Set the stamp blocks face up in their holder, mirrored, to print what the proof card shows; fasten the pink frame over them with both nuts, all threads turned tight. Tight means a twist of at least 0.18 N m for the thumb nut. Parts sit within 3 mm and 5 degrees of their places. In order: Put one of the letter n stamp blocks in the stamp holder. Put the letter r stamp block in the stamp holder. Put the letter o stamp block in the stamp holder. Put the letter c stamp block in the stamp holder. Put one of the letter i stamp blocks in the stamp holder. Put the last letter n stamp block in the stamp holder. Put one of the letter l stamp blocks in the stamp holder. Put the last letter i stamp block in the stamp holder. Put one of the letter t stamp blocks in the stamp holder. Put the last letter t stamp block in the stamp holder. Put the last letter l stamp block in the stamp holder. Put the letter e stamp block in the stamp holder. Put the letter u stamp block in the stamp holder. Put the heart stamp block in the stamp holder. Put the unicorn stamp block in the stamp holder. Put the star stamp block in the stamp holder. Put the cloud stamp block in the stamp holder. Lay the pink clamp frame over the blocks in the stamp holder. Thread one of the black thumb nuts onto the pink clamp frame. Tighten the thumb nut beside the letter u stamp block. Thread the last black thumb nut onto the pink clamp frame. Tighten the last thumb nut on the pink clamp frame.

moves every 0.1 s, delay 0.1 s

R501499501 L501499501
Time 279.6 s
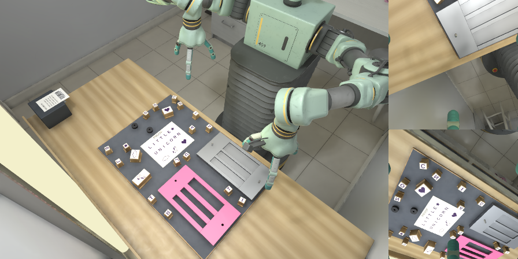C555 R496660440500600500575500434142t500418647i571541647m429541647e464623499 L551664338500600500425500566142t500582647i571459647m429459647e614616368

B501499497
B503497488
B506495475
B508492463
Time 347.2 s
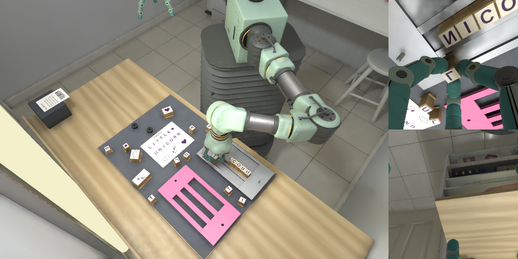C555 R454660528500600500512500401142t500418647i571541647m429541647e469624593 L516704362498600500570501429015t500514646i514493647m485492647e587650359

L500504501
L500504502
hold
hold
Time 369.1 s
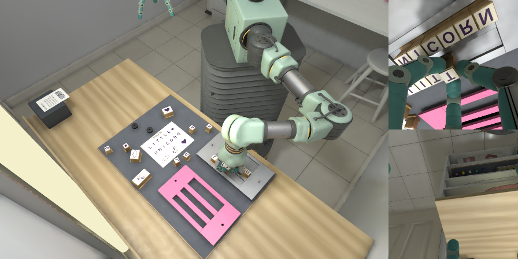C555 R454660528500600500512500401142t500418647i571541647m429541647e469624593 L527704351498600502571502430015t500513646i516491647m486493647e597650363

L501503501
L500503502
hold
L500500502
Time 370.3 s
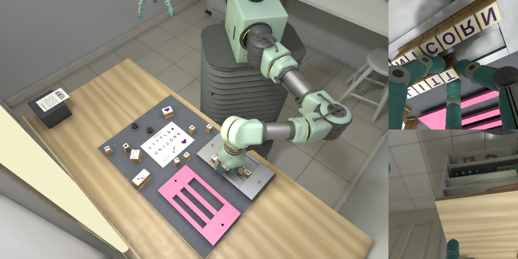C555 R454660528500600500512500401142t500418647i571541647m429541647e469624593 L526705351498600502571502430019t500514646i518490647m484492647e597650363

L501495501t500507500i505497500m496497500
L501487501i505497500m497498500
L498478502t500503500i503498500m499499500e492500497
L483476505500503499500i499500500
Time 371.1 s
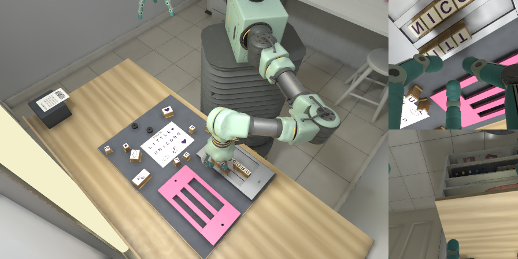C555 R454660528500600500512500401142t500418647i571541647m429541647e469624593 L511698354500600501564501423026t500521646i519489646m482490647e581650357

L428500521499513500500
L435502519499512500500
L443504517500511500500
L457509512500508500500
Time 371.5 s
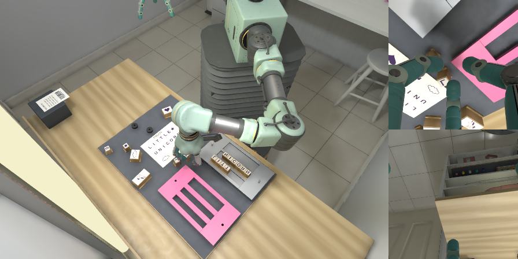C555 R454660528500600500512500401142t500418647i571541647m429541647e469624593 L488699360500600500553500415026t500521646i518489646m482490647e557652355

L471511509500506500500
L485509505
hold
hold
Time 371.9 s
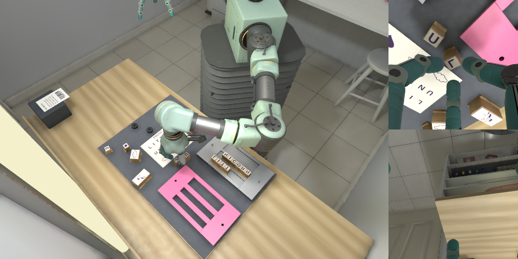C555 R454660528500600500512500401142t500418647i571541647m429541647e469624593 L480702362501600501548500412026t500521646i518489646m482490647e550654356

hold
L501504501499498500500
L501509501499495500500
L501513501
L501513501500497501500
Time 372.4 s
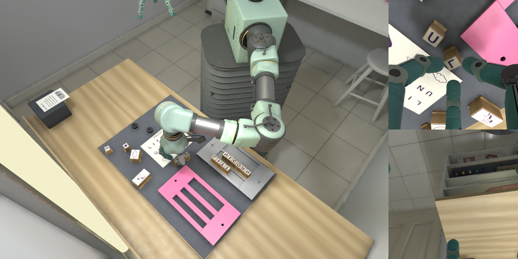C555 R454660528500600500512500401142t500418647i571541647m429541647e469624593 L480704362501600500551500414026t500521646i518489646m482490647e550655356

L501512501
L501511501t500496500i497502500m504502500
Li496502500m505502500
Lt500496500i496502500m505502500
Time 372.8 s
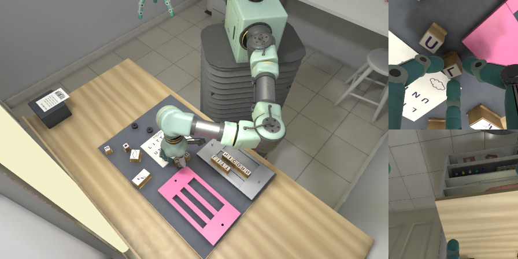C555 R454660528500600500512500401142t500418647i571541647m429541647e469624593 L480708362500600500552500415023t500519646i517490646m483491647e551656356

Lt500496500i498501500m501500500
L501499501t500496500i500499500
Lt500500499i498501499m503501499
Lt500498498i493504497m508504496
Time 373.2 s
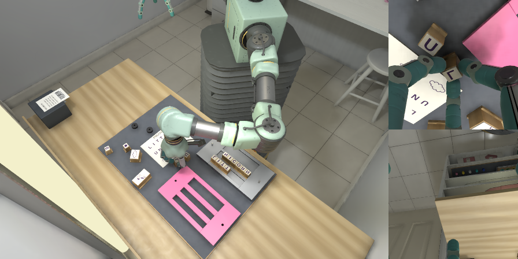C555 R454660528500600500512500401142t500418647i571541647m429541647e469624593 L480709362500600500552500415019t500515647i516491647m484491647e551656356

Lm509505496
Lt500497499m507504497
L501495501
L501491501m506502498
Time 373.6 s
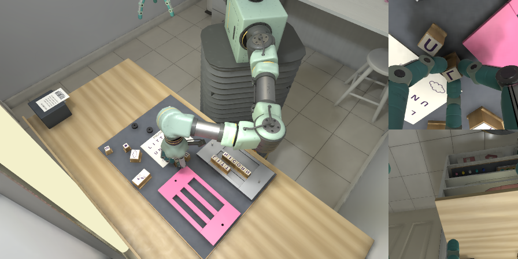C555 R454660528500600500512500401142t500418647i571541647m429541647e469624593 L480709362500600500552500415016t500515646i516492646m485493647e551656356

L504482500i494502498
L509474498500499500500
L523469494500497500500
L538469490500494500500
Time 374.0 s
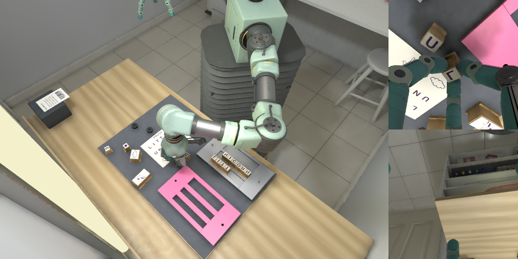C555 R454660528500600500512500401142t500418647i571541647m429541647e469624593 L482704361500600500553500415016t500515646i516492647m485492647e553654355

L554475485501492500500
L564483482501491501500
L571490480501490501500e570491505
L575495479501490501500e574493511
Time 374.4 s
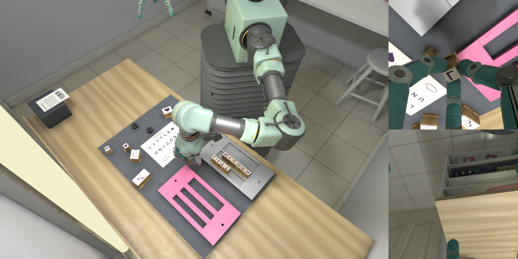C555 R454660528500600500512500401142t500418647i571541647m429541647e469624593 L499696356499600501560501420016t500515646i516492647m485492647e572650356

L575498479501489500500e570496515
L572499480501490500500e567496519
L559500484501492500500e553497518
L544502488501494500500e536498514
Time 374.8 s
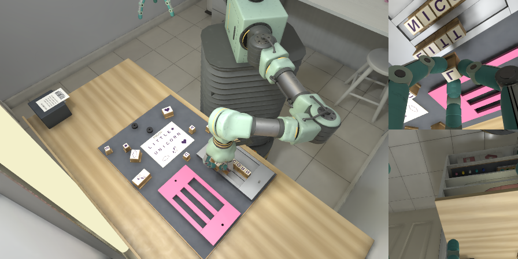C555 R454660528500600500512500401142t500418647i571541647m429541647e469624593 L523696350498600501569502427016t500515646i516492647m485492647e594649362

L525508493i493501497m507502497e520503508
L512513497e510504504
L504516500
L501516501
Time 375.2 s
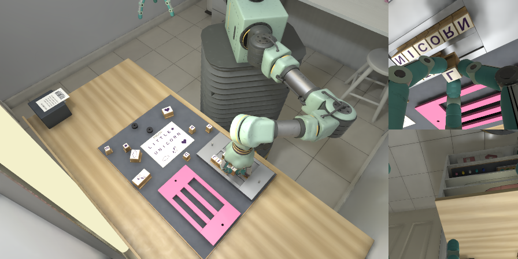C555 R454660528500600500512500401142t500418647i571541647m429541647e469624593 L531699347498600502572503430016t500515646i515492647m485492647e600650364

hold
L501505502
hold
hold
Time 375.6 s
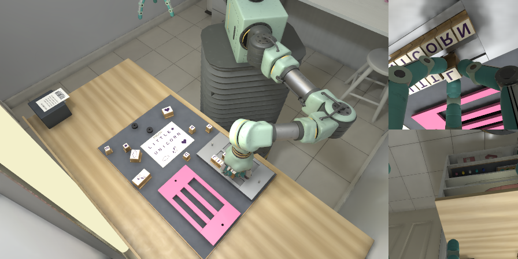C555 R454660528500600500512500401142t500418647i571541647m429541647e469624593 L531703347498600502572503430016t500515646i515492647m485492647e600650364

hold
L498499502500499501500
L496499503500499502500
L496500504
L498501503
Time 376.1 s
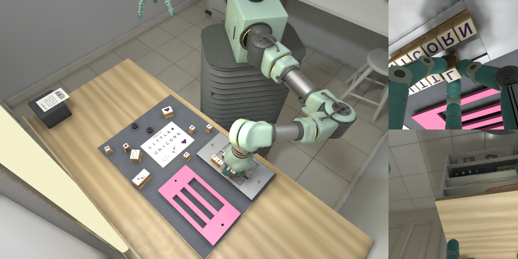C555 R454660528500600500512500401142t500418647i571541647m429541647e469624593 L530703348497600502572504431016t500515646i515492647m485492647e600651364

L500502502500500501500
L501503501
L501503501
L500503502
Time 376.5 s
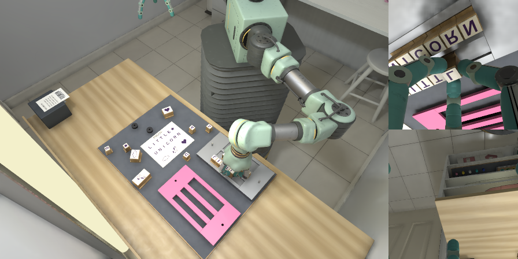C555 R454660528500600500512500401142t500418647i571541647m429541647e469624593 L530704348496600502572505431016t500515646i515492647m485492647e600651364

L500502502
hold
hold
hold
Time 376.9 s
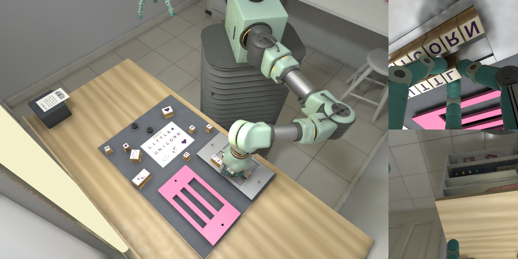C555 R454660528500600500512500401142t500418647i571541647m429541647e469624593 L530705348496600502572505431016t500515646i515492646m485492647e600652364

Lt500499500i497501499m504501499
L500498500t500499500i500500501m501500500
Lt500502500i501499500m499499500
Lt500503500i502498500m498499500
L500497501t500504499i503498499m497498499
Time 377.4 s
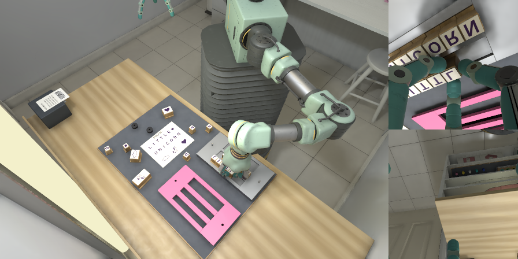C555 R454660528500600500512500401142t500418647i571541647m429541647e469624593 L529705348496600503572505431020t500516646i517491647m484491647e600652364

L500495501t500504500
L501486501i503498500m498499500
L498477501m497498500
L485474505t500502500i501499500m498499500
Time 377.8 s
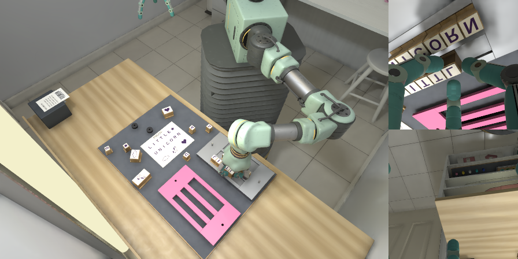C555 R454660528500600500512500401142t500418647i571541647m429541647e469624593 L529702348496600502572505431027t500520646i520489646m481490647e600651364

L468476509499502500500t500502501m499499500
L448484514499503499500
L434490517499504499500
L425495520500505499500
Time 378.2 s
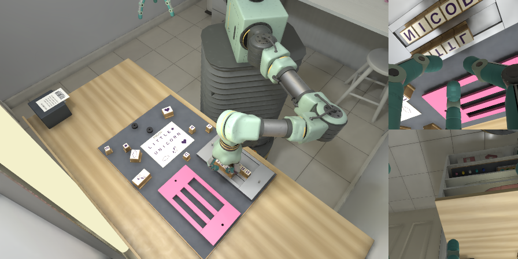C555 R454660528500600500512500401142t500418647i571541647m429541647e469624593 L515696351497600502570503429029t500522647i520489646m480489647e586649359

L421498522499505500500
L419498523499506500500
Re500499499 L418498523499505500500e412508499
L418498522499505500500
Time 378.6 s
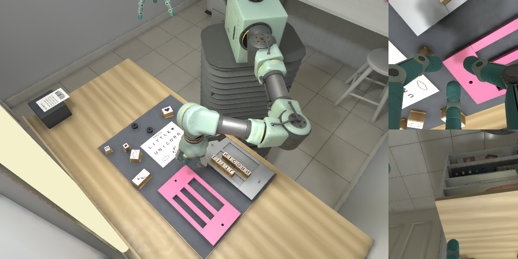C555 R454660528500600500512500401142t500418647i571541647m429541647e469624593 L489696357498600501566503425029t500522647i520489646m480489647e559652355

L418498522499505500500
L420498522499506500500
L422498522499506500500
L425499520499505500500
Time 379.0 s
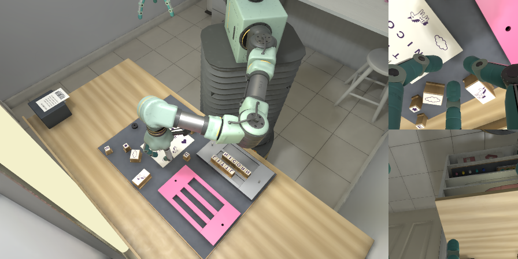C555 R454660528500600500512500401142t500418647i571541647m429541647e469623593 L462696364499600501561502421029t500522647i520489646m480489647e531652360

L428499519499504500500
L433500518499504500500
L437501518499504500500
L441502517499504500500
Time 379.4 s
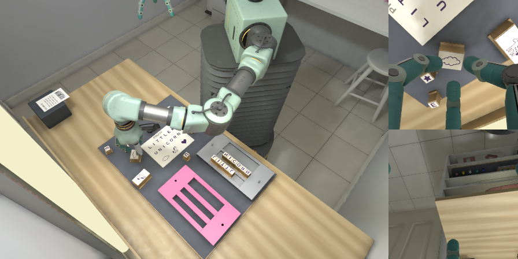C555 R454660528500600500512500401142t500418647i571541647m429541647e469623593 L438697369500600501557501418029t500522647i520489646m480489647e508650371

L445503515499504500500
L454503513
L464504510499502501500
L472505508499502501500
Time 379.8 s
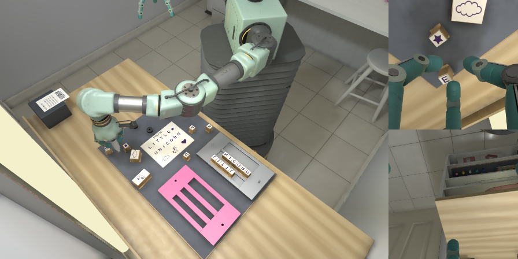C555 R454660528500600500512500401142t500418647i571541647m429541647e469623593 L421698373500600501554500416029t500522647i520489646m480489647e490648388

L477507507498502502500
L481510507498502503500
L488508506498501503500
hold
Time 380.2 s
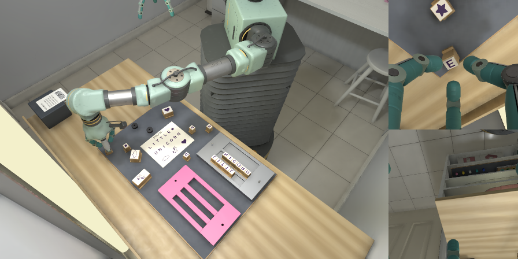C555 R454660528500600500512500401142t500418647i571541647m429541647e469623593 L414702375498600499552500415029t500522647i520489646m480489647e481647401

L501501502
hold
hold
hold
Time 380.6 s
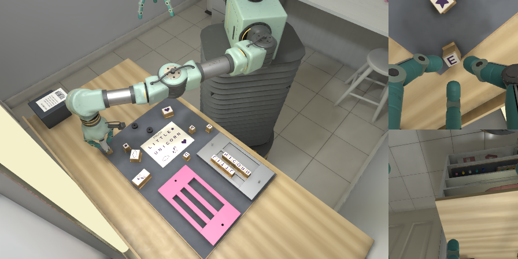C555 R454660528500600500512500401142t500418647i571541647m429541647e469623593 L413702375497600499552500415029t500522647i520489646m480489647e480648402

hold
L505503502
L507508502500501499500
L507512502
L506513502
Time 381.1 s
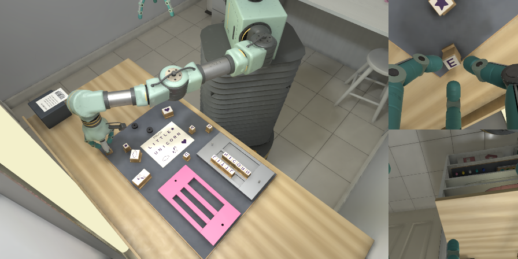C555 R454660528500600500512500401142t500418647i571541647m429541647e469623593 L413704375498600499552500414029t500522647i520489646m480489647e481649400

L504512502
L503511502t500495500i497502500m504502500
L503508502i496502500m505502500
Lt500495500i496502500m505502500
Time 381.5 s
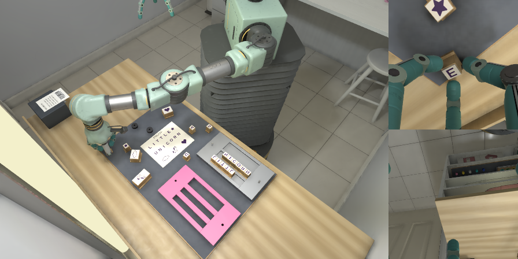C555 R454660528500600500512500401142t500418647i571541647m429541647e469623593 L414709375498600499551500414023t500518647i518490646m483490647e481652400

Lt500495500i496502500m505503500
L504498502t500495500i496502500m505503500
Lt500495500i500499500m501500500
Lt500497498i496502498m505502497
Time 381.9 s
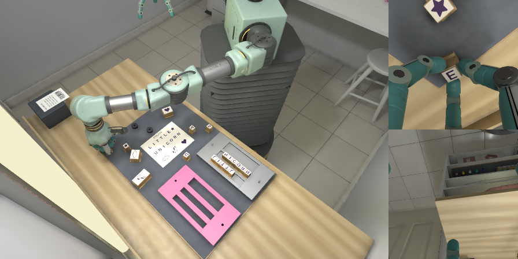C555 R454660528500600500512500401142t500418647i571541647m429541647e469623593 L414709375498600499552500414017t500514647i516491647m485492648e482652399

Lt500497497i493504496m508504495
Lt500498498i492504496
L504495502m507503497
L504491501i493502497
